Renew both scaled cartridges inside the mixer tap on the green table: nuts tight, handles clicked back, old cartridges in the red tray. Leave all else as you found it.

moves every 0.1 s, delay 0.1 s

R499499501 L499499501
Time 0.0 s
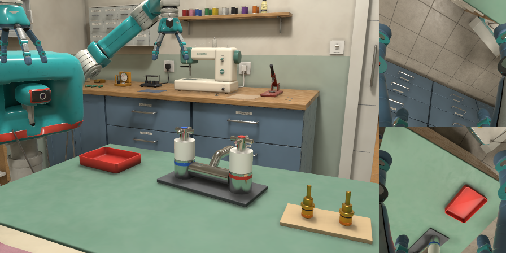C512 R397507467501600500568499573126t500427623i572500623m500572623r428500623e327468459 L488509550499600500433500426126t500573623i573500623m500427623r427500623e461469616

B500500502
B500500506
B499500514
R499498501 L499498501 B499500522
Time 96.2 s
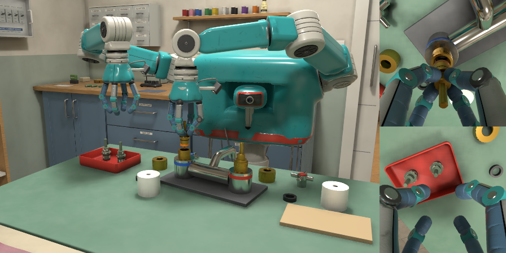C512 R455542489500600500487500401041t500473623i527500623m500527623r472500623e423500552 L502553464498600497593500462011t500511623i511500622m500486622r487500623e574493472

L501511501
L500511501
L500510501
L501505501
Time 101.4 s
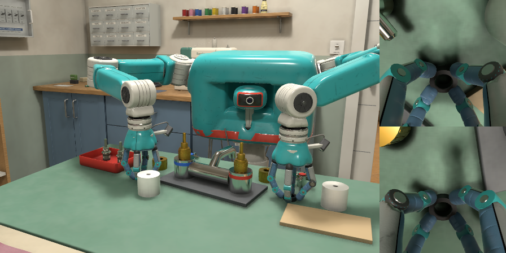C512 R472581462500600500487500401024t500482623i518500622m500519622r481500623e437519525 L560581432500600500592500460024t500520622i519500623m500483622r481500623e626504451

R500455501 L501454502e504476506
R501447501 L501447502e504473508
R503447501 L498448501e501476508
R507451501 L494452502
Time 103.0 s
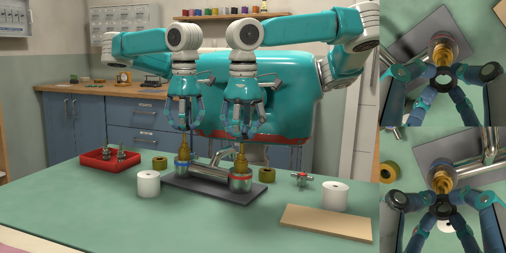C512 R501548462500600500487500401024t500482623i518500622m500519622r481500623e452502514 L534548440501600500590500457024t500520622i518500623m500483622r481500623e604490458

hold
R499501501 L500501501
R499503502 L500503502
R500507502 L500507502
R501510501 L500510501
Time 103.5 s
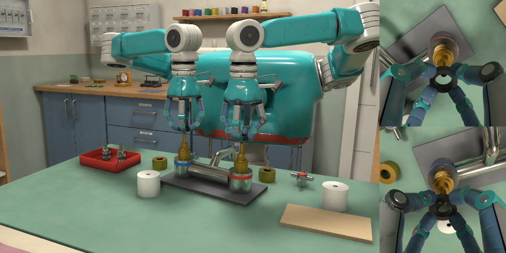C512 R500548462500600500487500401024t500482623i518500622m500519622r481500623e451503515 L534549440501600500591500457024t500520622i518500623m500483622r481500623e604490457

R501511501 L500512501
R500511501 L500512501
R500512501 L500512501
R501512501 L500512501i478501488m500520489r522501488
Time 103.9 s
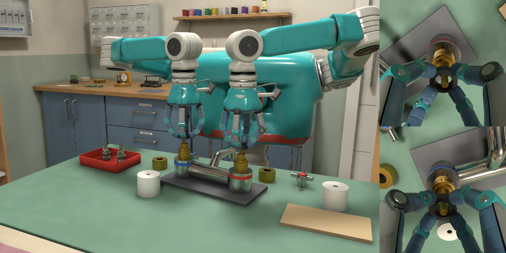C512 R500554462500600500487500401024t500482623i518500622m500519622r481500623e450505514 L534555440501600500590500457024t500520622i518500623m500483622r481500623e604492457

R501511501 L501512501i478501488r522501488
R500510501 L501511501i478501488r522501488
R500506501 L500506501i478501488r522501488
Li478501488r522501488
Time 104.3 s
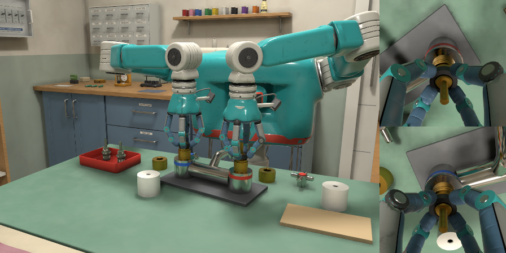C512 R501559462500600500487500401024t500482623i518500622m500519622r481500623e450508514 L534560440500600500591500458024t500520622i518500623m500483622r481500623e603495456

Li478501488r522501488
Li478502488r522502488
Rt500512494i484500492m499483492r517500491 Lt500489495i483501492m500516492r517501492
Rt500504498i494500498m500494498r506500498 Lt500496499i494500498m500506498r506500498
R500499501t500499500i501500500m500501500r499500500 L501499501t500501500i501500500m500499500r499500500
R500497501t500498500i502500500m500502500r498500500 L501497501t500502500i502500500m500498500r498500500
R500494500t500497500i503500500m500503500r497500500 L500494501t500503500i503500500m500497500r497500500
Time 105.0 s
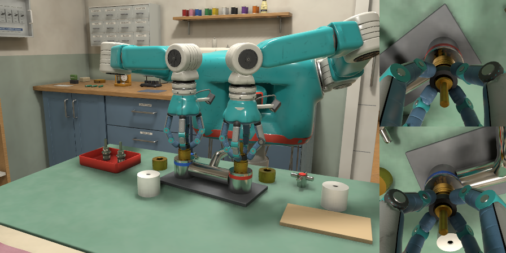C512 R501559462500600500487500401026t500481623i519500623m500520623r480500623e450508514 L534560440500600500591500457026t500521623i520500623m500481623r480500623e603495456

R500483500t500496500i504500500m500504500r496500500e502488501 L500483501t500504500i504500500m500496500r496500500
R500472501t500488500i512500500m500512500r489500500 L501472501t500512500i513500500m500486500r487500500
R499467503t500484500i516500500m500515500r484500500 L502467502500501500500t500515500i516500500m500483500r484500500
R498469505500499500500t500487500i514500500 L503468504500502500500m500486500
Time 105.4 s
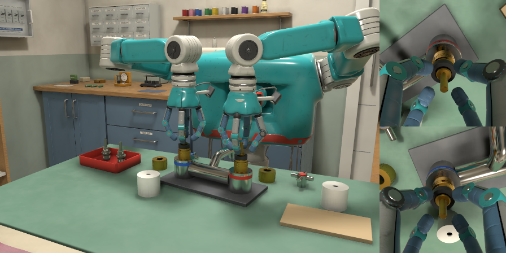C512 R500553462500600500487500401038t500475623i525500623m500526623r475500623e451504515 L534554440501600500590500457038t500527623i525500623m500476623r475500623e604492457

R492475510500497500500 L510475510500503500500i508500500
R486483517500496500500 L517482517500506500500
R480490525500494500500t500499500m500502500 L523490524500509500500
R476497530500492500500 L527497528500510500500m500499500
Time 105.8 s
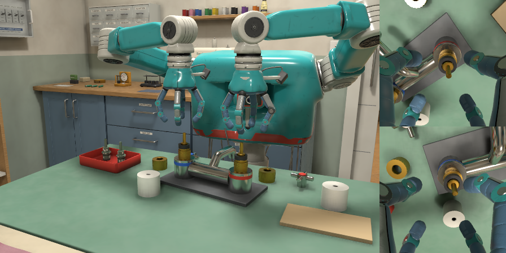C512 R497543466500600500490500400062t500462623i538500623m500538623r462500623e447499518 L538544444500600500588500452063t500539623i538500623m500462623r462500623e609486458

R475505531500491500500 L529505530500511500500
R476512530500490500500 L528511529500513500500
R481523524501489500500 L524522523501514500500
R488533517501490500500 L517533516501513500500
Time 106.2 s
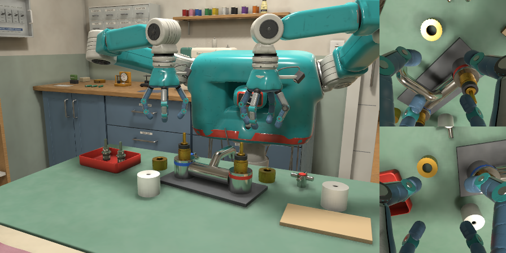C512 R486545479500600499504499400064t500462623i539500623m500538623r461500623e435501530 L550546457500600500578500438064t500539623i538500623m500462623r462500623e622484457

R494540509501491500500 L510541509500512499500
R497540504500492500500e495518502 L504541504500510499500e496517493
R500535502500494500500 L501535502500508500500
R501526501500496500500 L500527501500506500500
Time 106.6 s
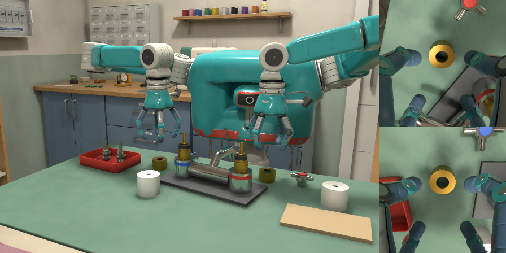C512 R483561484500600500518500402064t500462623i539500623m500539623r461500623e431509534 L555562461501600500566500425064t500539623i538500623m500462623r462500623e624491454

R501513501 L500514501500503500500
R500504501499499500500 L500504501
L501499501
R500498501500500500500
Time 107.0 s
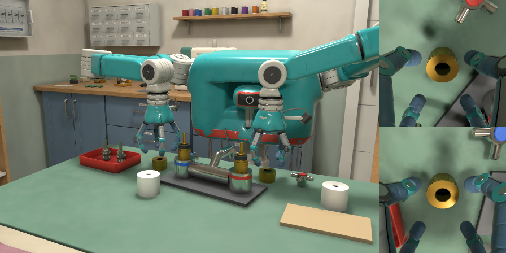C512 R483569484500600500522500402064t500462623i539500623m500539623r461500623e430513534 L555570461500600500562500421064t500539623i538500623m500462623r462500623e623495453

R500500500t500504500i496500500m500496500r504500500 L500500500t500496500i496500500m500504500r504500500
R500507500t500505500i495500500m500495500r505500500 L499507501i495500500m500505500r505500500
R501515500t500505500 L499515502t500496500i495500500m500505500r505500500
R501518500t500505500i495500500m500495500r505500500 L499519502t500496500i495500500m500505500r505500500
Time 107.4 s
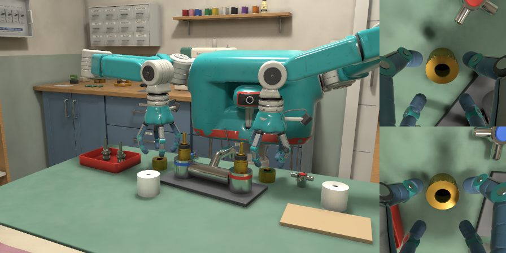C512 R483571484500600500522500402058t500465623i536500623m500536623r464500623e430514533 L554572461500600500562500421059t500536623i536500623m500464623r464500623e623496453

R500517501t500505500i495500500m500495500r505500500 L499518501t500496500i495500500m500505500r505500500
R500514501t500505500r505500500 L500513501t500496500i495500500m500505500r505500500
R501508501t500505500i496500500m500496500r505500500 L501508501t500496500i495500500m500505500r505500500
R500503501t500505500i496500500m500496500r505500500 L501504501t500496500i495500500m500505500r505500500
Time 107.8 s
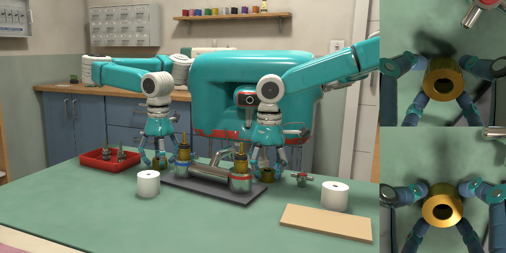C512 R483578484500600500522500402047t500471623i531500623m500531623r469500623e430518533 L554579462500600500562500421048t500531623i530500623m500470623r470500623e621500452

Rt500505500i496500500m500496500r505500500 Lt500496500i495500500m500505500r505500500
R500499501t500499500i496500500m500496500r505500500 Lt500496500i495500500m500505500r505500500
Ri496500500m500496500r505500500 Lt500496500i495500500m500505500r499500500
Ri498500500m500501500r499500500 Lt500497499i494500498m500505498r506500498
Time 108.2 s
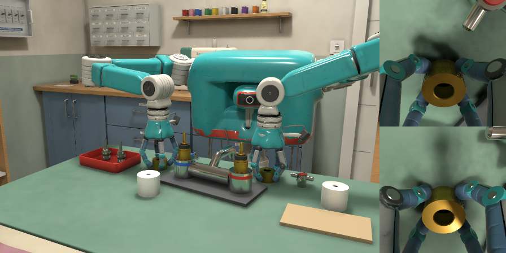C512 R483580484500600500522500402040t500474623i527500623m500527623r474500623e430519533 L554581462500600500562500421039t500527623i526500624m500475623r474500624e621501451

Rt500510497i489500496m500488496r512500495 Lt500489495i482500492m500517492r519500492
Rt500519492i477500489m500477489r524500488 Lt500484493i476500488m500523488r526500488
R500496501t500520491i473500486m500473486r528500485 L500496501m500522489r524500488
R500483501t500515494i478500490m500478490r522500490 L500482501r523500489
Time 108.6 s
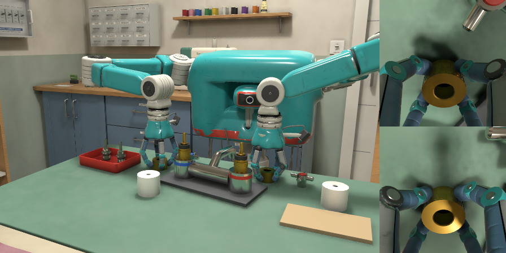C512 R483580484500600500522500402035t500476622i525500622m500525622r476500622e430519533 L554581462500600500562500421035t500525623i524500623m500477622r475500623e621501451

R500468500 L500467501
R501455500 L501454501
R501448500t500517492i476500488m500476488r525500487 L500446501t500483492i475500487m500524488r526500487
R502448499500499500500t500519490i473500485m500473486r528500485e504472501 L498446498500498500500t500481490i472500484m500527485r529500484
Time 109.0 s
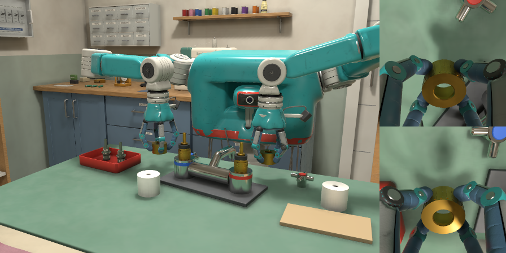C512 R483565484500600500522500402035t500476623i525500622m500525622r476500623e430513534 L554566461500600500562500421035t500525623i524500623m500477622r475500623e623495453

R504451496500498500500t500521489i470500483m500470484r530500483 L494450495500495500500t500479489i469500482m500530483r531500482e500476510
R510457488500496500500 L488459489500490500500
R518464479500494500500 L483467483500485500500t500480490i470500482
R525478471500491500500 L480480479500482500500
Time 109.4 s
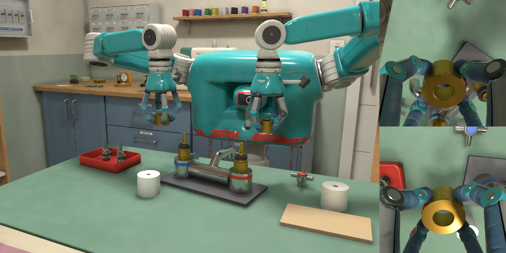C512 R486545480501600500526500404034t500477622i524500622m500525622r476500622e434502532 L550546458500600500570500429035t500525622i523500623m500477622r476500623e623485457

R529489466500489501500 L479489478500482500500
R527497469500490501500 L479495478500481500500
R522501475499491500500 L479498478499481500500
R515508484499493500500 L480500480499482500500
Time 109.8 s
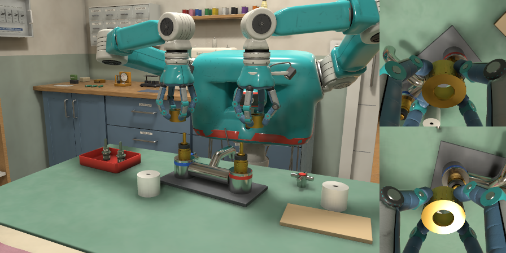C512 R497542466500600501540501408034t500477622i524500622m500525622r476500622e447500518 L541542447501600501587500451035t500525622i523500623m500477622r476500623e614484458

R508513491499495500500 L482502482500483501500
R504510496500497500500 L487508487500485501500
L493513493499488500500
L498509498
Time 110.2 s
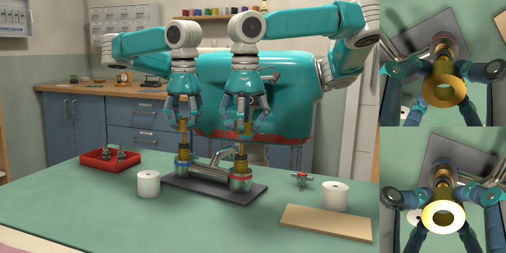C512 R500546462500600501546500411034t500477622i524500622m500525622r476500622e452503514 L534546440500600501596500474035t500525622i523500623m500477622r476500623e605487459

hold
hold
hold
R500501501 L499500502
R500504501 L498504502
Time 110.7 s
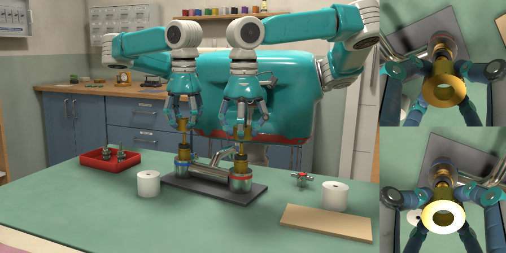C512 R500546462500600500546500411034t500477622i524500622m500525622r476500622e452503514 L534547440501600500597499477035t500525622i523500623m500477622r476500623e604488458

R500508502 L499509502
R501511502 L500512501
R501513501 L501513501
R500513501t500521489i471501484r530501483 L501513501
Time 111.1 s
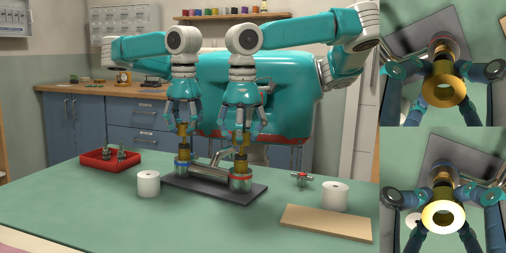C512 R500550462500600500546500411034t500477622i524500622m500525622r476500622e451505514 L533551440500600500597500477035t500525622i523500623m500477622r476500623e603490458

R500513501 L500513501
R500513501i471501484r530501483 L500513501
R501513501i471501484r530501483 L500513501
R501512501i471501484r530501483 L501512501
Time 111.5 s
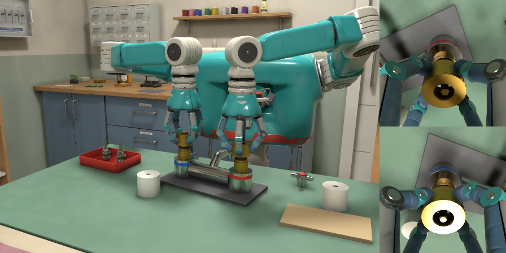C512 R500557462500600500546500411034t500477622i524500622m500525622r476500622e450509514 L533558440500600500597500477035t500525622i523500623m500477622r476500623e603493457

R500506501i471501484r530501483 L501507501
Ri471501484r530501483
Ri471501484r530501483
Ri471502484r530501483
R501500501500501500500i471502484r530502483 L500500501500501500500
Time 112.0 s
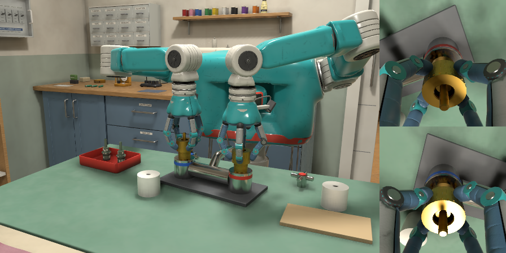C512 R500560462500600500546500411034t500477622i524500622m500525622r476500622e450510514 L533561440500600500597500477034t500525622i523500622m500477622r476500623e603494456

R501500500500508500500i471502484r530502483 L500500501500508500500
R501500500500518500500i471502484r530502483 L501500500501518500500
R501500500500534500500i471502484r530502483 L501500500501534500500
R501500500500548500500i471502484r530502483e500496500 L501500500500548500500
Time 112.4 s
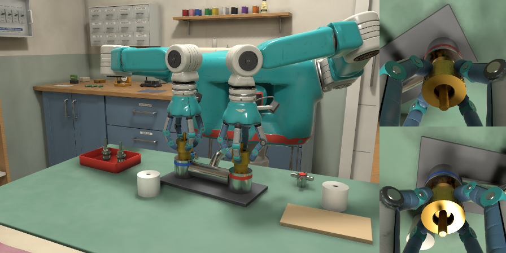C512 R500560462500600500528500404034t500477622i524500622m500525622r476500622e450510514 L533561440500600500591500458034t500525622i523500622m500477622r476500623e603495456

R501500500499555500500i471502484r530502483 L501500500500554500500
R501500500499557500500i471502484m501471484r530502483 L501500500500556499500
R500500500500556500500i471502484m501471484r530502483 L500500500500556499500
R500500500500556500500i471502484m501471484r530502483 L500500500500557500500i470500483m499529483
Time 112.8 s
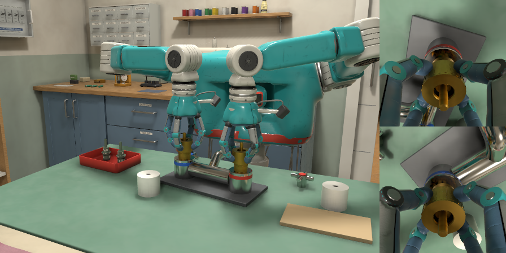C512 R501560462500600500451500413034t500477622i524500622m500525622r476500622e450509514 L534561440500600500533500406034t500525622i523500622m500477622r476500623e604498455

R500500500500557500500i471502484m501471484r530502483e502492500 L500500500500556500500
R500500500500557500500i471502484m501471484r530502483 L500500500500556499500
R500500500500557500500i471502484m501471484r530502483 L500500501500556499500e500504499
R500500500500556501500i471502484m501471484r530502483 L500500501500556500500
